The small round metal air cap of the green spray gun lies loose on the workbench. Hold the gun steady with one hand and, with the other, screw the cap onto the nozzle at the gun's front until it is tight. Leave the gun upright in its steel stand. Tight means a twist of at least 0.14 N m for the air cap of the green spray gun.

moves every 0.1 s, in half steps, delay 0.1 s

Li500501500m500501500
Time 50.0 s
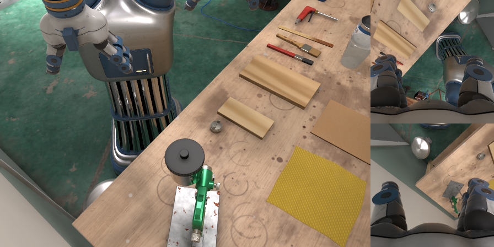C556 R451592349500600500599500511114t500428616i515570617m485570617e407536412 L519588394500600500401500489114t500572616i515429617m485429617e514519469

R502502496504506495500t500505500i500494500m500494500 L500508496500504500500t500495500i500506500m500506500
R507508490510514487500t500509501i500492501m500492501 L501522487500508500500t500488500i500512500m500512500
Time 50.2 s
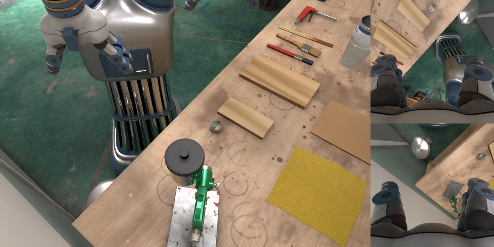C556 R452592349500600500599499511114t500428616i515570617m485570617e407536412 L519588393500600500401500489114t500572616i515430617m485430617e514519470

R512514479516522479500t500508503i500495502m500495502 L502538477500514500500t500488500i500512500m500512500
R513518471523530473500t500500499i500500499m500500499 L502548470500518500500t500489499i500511499m500511499
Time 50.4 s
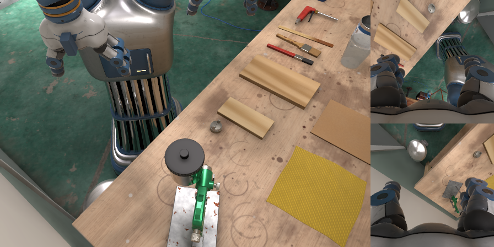C556 R453593348507600505600493504108t500434617i515565618m485565618e407538410 L519591392500600500400500493105t500565617i515437618m485437618e514519468

R513520471525534468500t500502499i500498499m500498499 L504554467500520500500t500490499i500511499m500511499
R515520472525534468500t500501498i500498499m500498499 L504554467500520500500t500489500i500511500m500511500
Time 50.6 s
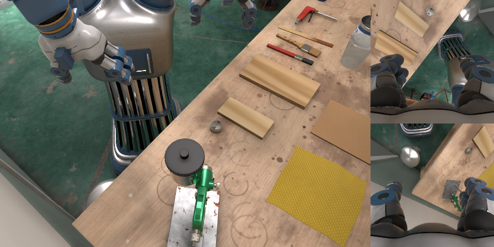C556 R454596343522596514597480487107t500435617i515564618m485564618e406545404 L519598387500600500400500503090t500557616i515445617m485445617e515521461

R515518472525534468500t500502499i500497499m500497499 L503554469500520500500t500488500i500512500m500512500
R515518472525536468500t500504501i500497501m500497501 L503554469498520499500t500492500i500507500m500507500
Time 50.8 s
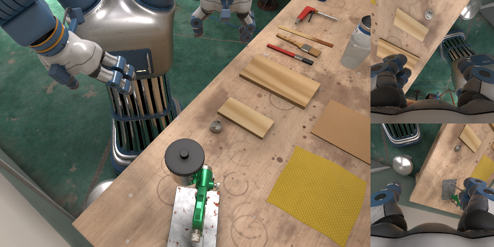C556 R456598341532593519593473476103t500436616i515563618m485563618e405548402 L520603384500600501400500508081t500553616i515450617m485450617e515522458

R515520472525536468500t500514503i500489502m500489502 L504554467498520499500t500494500i500505500m500505500
R515520472525534468500t500503500i500498500m500498500 L504554467500520500500t500498500i500502500m500502500
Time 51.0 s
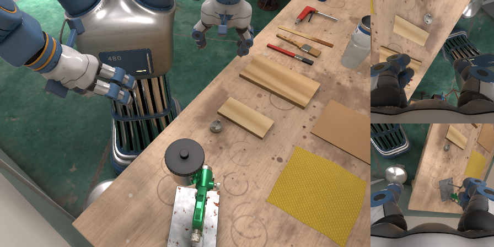C556 R457600338546586522585465460100t500438617i515561618m485561618e403553398 L520609381500600500401500516071t500548616i515454617m485454617e516524453

R515518472524534467500t500508501i500493501m500493501 L503554469500520500500t500498500
R515520472525534468500t500494498i500504499m500504499 L503554469498522499500t500490498i500508499m500508499
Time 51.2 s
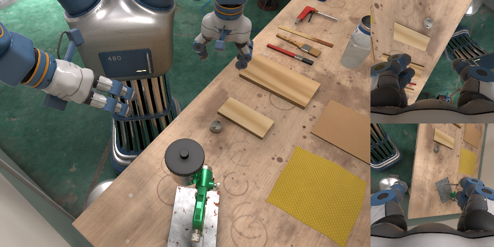C556 R460602334562575523571459443090t500443618i515557619m485557619e399560394 L521617376500600501403500526068t500546616i515455617m485455617e517528445

R514520473525534468500i500504499m500504499 L503552469497522501500t500497500i500503500m500503500
R515520472525536468500 L503554469499520502500t500494499i500505499m500505499
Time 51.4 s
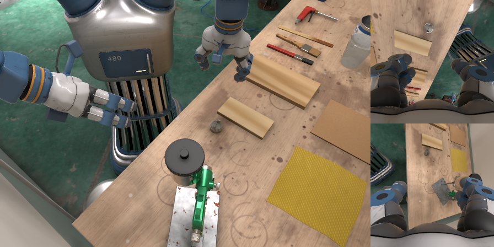C556 R461604331571567522561458433091t500443617i515557619m485557619e398562393 L521621373500600500405500532062t500542615i515458617m485458617e517529442

R517520472525536468500 L504554467500520500500t500502500i500499500m500499500
R517520472524534467500i500501499m500501499 L504554467498520499500t500502500
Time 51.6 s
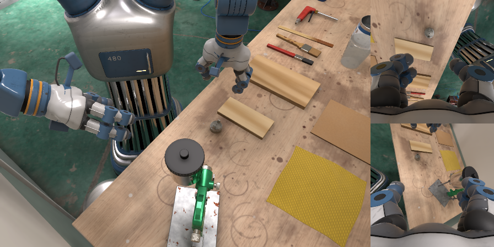C556 R463607328581555518545458421098t500439616i515560618m485560618e394566391 L521627370499600501408499539059t500541615i515460617m485460617e518533437

R514520473524534467500 L502554472498518499500
R514520473525534469500 L501552478500518500500
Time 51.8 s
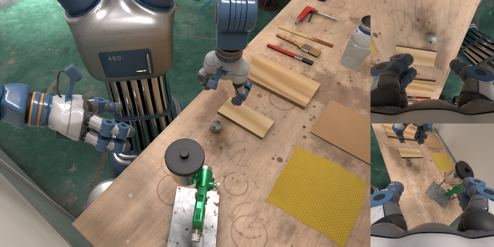C556 R464609325589543511530462413099t500438616i515560618m485560618e391569390 L522634366500600500411500546061t500542615i515459617m485459617e519537432

R516518474525534469500 L501550483500516500500
R518520475525536468500 L502550490498514499500
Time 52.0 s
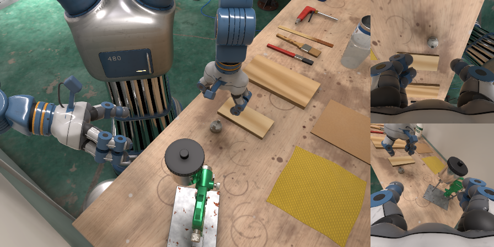C556 R467612321596529501510470405099t500438616i515560617m485560617e386574389 L522641363500600501415499553062t500543615i515458617m485458617e520543426

R521520477525536468500 L502548496498510499500
R527522479525534468500 L500546500500508500500
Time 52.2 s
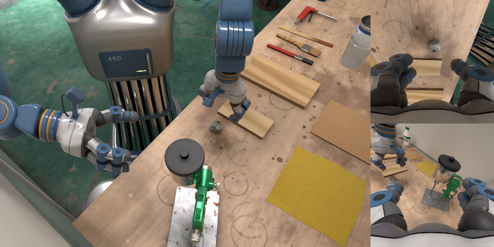C556 R468614319598520492497477403099t500438616i515560617m485560617e384576389 L522645362500600500417500556062t500543615i515458617m485458617e520544425

R530522483522532470500 L500542500500508500500
R532522488521530472500 L500538500500508500500
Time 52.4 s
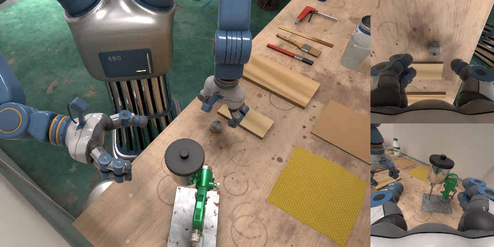C556 R472617316597508479479490403099t500438616i515560617m485560617e380584388 L522651362500600501419500559062t500543615i515458617m485458617e521548422

R527516493517526477500 L500530500498506499500
R520510496511518485500 L499522502498504499500
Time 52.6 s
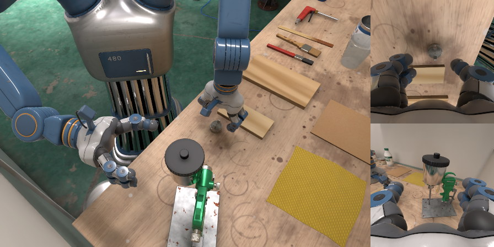C556 R476619315595501469469500405099t500438616i515560617m485560617e379589388 L522655362500600500421500561062t500543615i515458617m485458617e521550421

R512504497506510492500 L501512503500504500500
hold
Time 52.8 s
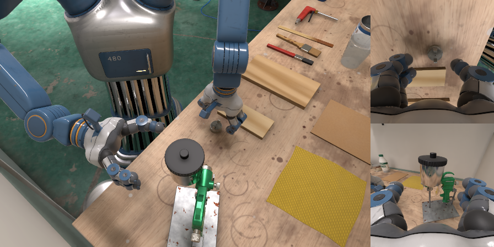C556 R477619315594499465465504406099t500438616i515560617m485560617e378592388 L522657362500600500422500562062t500543615i515458617m485458617e521551420

R502500501
hold
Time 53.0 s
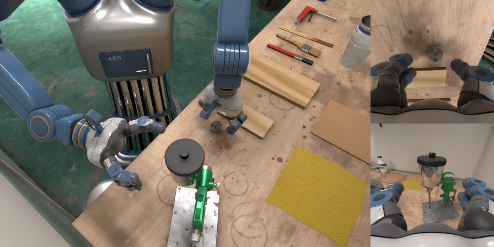C556 R477620314594498465465504406099t500438616i515560617m485560617e378593388 L522657362500600500422500562062t500543615i515458617m485458617e521551420

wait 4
R501498503
hold
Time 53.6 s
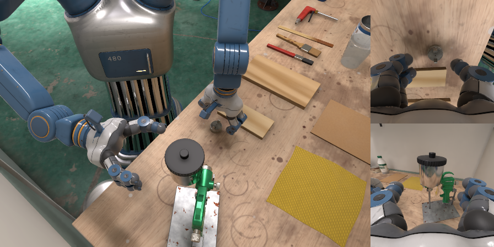C556 R477620315594498465465504406099t500438616i515560617m485560617e378593388 L522657362500600500422500562062t500543615i515458617m485458617e521551420

hold
R502498501501500498500i500499500m500499500 L497500501
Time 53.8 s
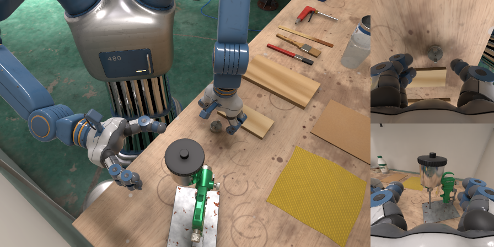C556 R477620315594498465465504406099t500438616i515560617m485560617e378593388 L522657362500600500422500562062t500543615i515458617m485458617e521551420

R520498496500500496500t500504500i500495500m500495500 L492512503t500495500i500505500m500505500
R542496490498500495500 L489524506
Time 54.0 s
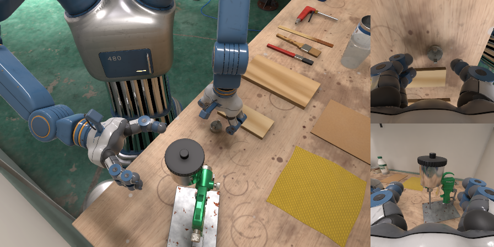C556 R479619314594497465465504406098t500439616i515559617m485559617e380594387 L521658363500600500422500562061t500543615i515459617m485459617e521551420

R558494484t500504500i500495500m500495500 L491534505e505518489
R563494482t500504500i500495500m500495500 L495536502t500495500i500505500m500505500
